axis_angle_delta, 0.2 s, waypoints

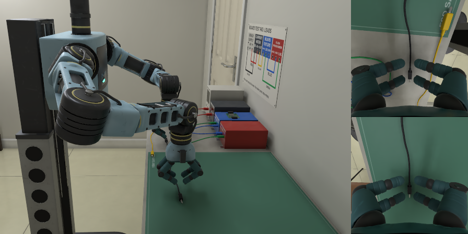R 371 -289 32, 0 0 -100, 100 6 0, 15, tips 19 -16 109, 19 15 109, -19 15 110, -19 -16 109. L 353 44 32, 0 0 -100, -100 -7 0, 14, tips 19 15 109, 19 -15 109, -19 -16 109, -19 16 109. Base. Camera 291 -1075 509, 8 94 -33, 100 -7 3

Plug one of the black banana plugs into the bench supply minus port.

right position: 0.0 0.2 -1.3; rotation: 0.11 0.11 -0.99 0.5; gripper: 1.5; thumb: 0.0 0.0 0.0; index: 0.0 0.1 0.0; middle: 0.0 -0.1 0.0; ring: 0.0 0.0 0.0
left position: -0.2 0.1 -1.2; rotation: 0.10 0.11 -0.99 0.5; gripper: 1.4; thumb: 0.0 0.0 0.0; index: 0.0 0.0 0.0; middle: 0.0 0.0 0.0; ring: 0.0 0.0 0.0
base: 0.0 0.0 0.0
